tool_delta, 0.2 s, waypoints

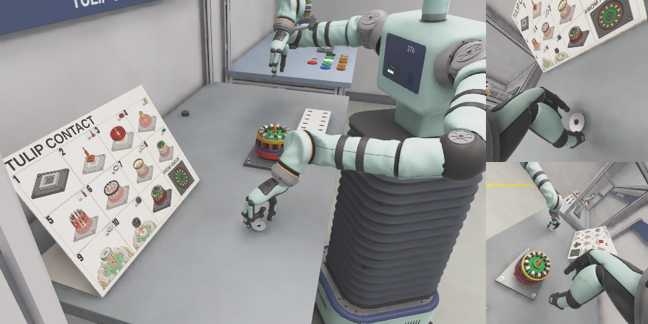R 111 317 1082, 0 100 0, -50 0 -87, 27, tips 13 12 105, 13 66 105, 5 36 62. L 42 539 638, 0 100 -1, 89 0 46, 27, tips 13 -12 104, 13 -67 105, 5 -36 62. Base. Camera 563, 0 51 86, 100 -1 0

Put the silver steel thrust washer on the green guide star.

R500500500500500500501t500500500m500500499 L500500510500500500501t500500500i500500500m500500500 B500500500
